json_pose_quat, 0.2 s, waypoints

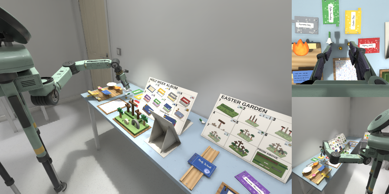R 846 42 924, 35 -3 -93, -3 -100 2, 51. Base. Camera 161 -961 1439, 61 64 -46, 73 -68 2
{"arm": {"position": [0.846, 0.042, 0.924], "rotation": [0.015, 0.983, -0.014, 0.180], "gripper": 0.051}, "base": [0.000, 0.000, 0.000]}

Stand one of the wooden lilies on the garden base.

{"arm": {"position": [0.856, 0.080, 0.900], "rotation": [0.002, 0.993, -0.016, 0.120], "gripper": 0.052}, "base": [-0.001, 0.000, 0.000]}
